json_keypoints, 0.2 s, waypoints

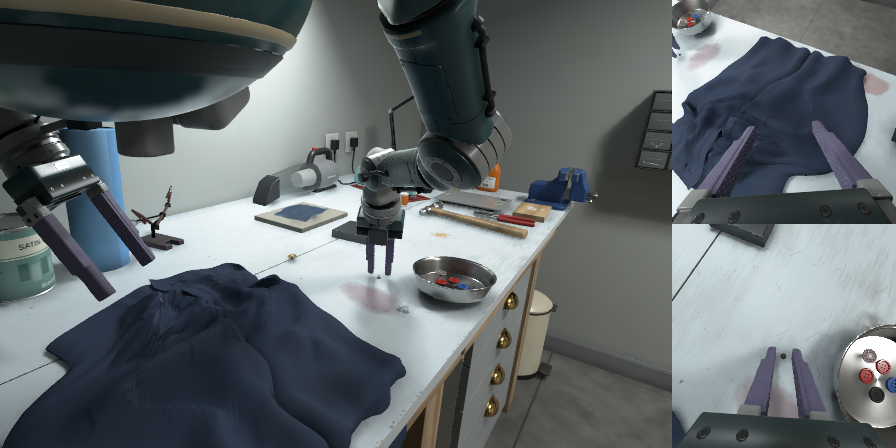R 418 -333 22, 38 -15 -91, -37 -93 0, 22. L 153 49 145, -11 -54 -83, -97 23 -1, 80. Camera -331 -106 352, 94 -17 -30, -17 -99 4
{"right": {"points": [373.1, -314.5, 132.0, 426.3, -313.4, 22.4, 410.6, -352.3, 22.5]}, "left": {"points": [166.7, 114.5, 245.0, 104.3, 60.7, 144.5, 201.6, 37.9, 146.0]}}

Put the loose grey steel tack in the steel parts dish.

{"right": {"points": [372.9, -314.5, 126.9, 426.2, -313.4, 17.4, 410.6, -352.3, 17.5]}, "left": {"points": [166.1, 114.6, 244.3, 104.1, 60.7, 143.6, 201.4, 37.8, 145.6]}}
